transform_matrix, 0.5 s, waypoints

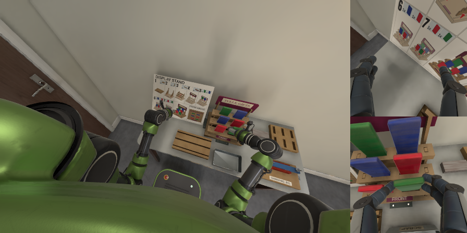R 503 -257 146, 68 -2 -73, -1 -100 1, 53, tips 0 -35 145, 12 36 147, -12 35 147. L 501 229 111, 47 33 -82, 57 -82 0, 126, tips 0 75 145, 12 -74 147, -12 -74 147. Base. Camera 97 20 808, 49 15 -86, 30 -95 0
right matrix: 0.733 -0.012 0.680 0.503 -0.001 -1.000 -0.016 -0.257 0.680 0.011 -0.733 0.146; gripper: 0.053; thumb: 0.000 -0.035 0.145; index: 0.012 0.036 0.147; middle: -0.012 0.035 0.147
left matrix: 0.675 0.571 0.468 0.501 0.469 -0.821 0.326 0.229 0.570 -0.001 -0.822 0.111; gripper: 0.126; thumb: 0.000 0.075 0.145; index: 0.012 -0.074 0.147; middle: -0.012 -0.074 0.147
base: 0.000 0.000 0.000

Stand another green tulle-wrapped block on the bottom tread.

right matrix: 0.722 -0.037 0.691 0.502 -0.021 -0.999 -0.031 -0.258 0.692 0.008 -0.722 0.128; gripper: 0.038; thumb: 0.000 -0.025 0.143; index: 0.012 0.025 0.146; middle: -0.012 0.026 0.146
left matrix: 0.675 0.571 0.468 0.500 0.468 -0.821 0.327 0.229 0.570 -0.002 -0.821 0.111
